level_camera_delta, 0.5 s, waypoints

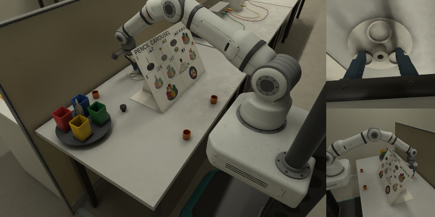R -140 676 1086, 20 97 14, -58 0 81, 52. Base. Camera 703, 0 66 75, 100 1 0

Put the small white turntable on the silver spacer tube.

R500500500500500500468 B500500500
